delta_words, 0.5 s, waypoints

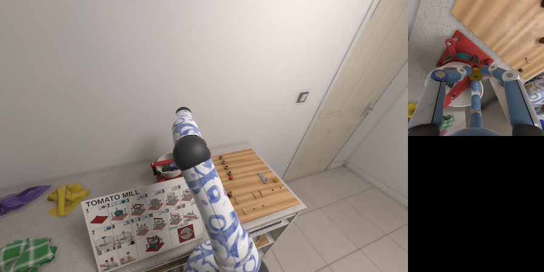R -97 531 573, -1 100 -1, 44 0 -90, 21, tips 0 -18 146, 15 9 146, -17 9 146. Base. Camera 1621, 0 57 82, 100 0 0

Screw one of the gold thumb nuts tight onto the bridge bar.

R right 0 cw 7 close 15t500512495i485493492m517491491 B500500500
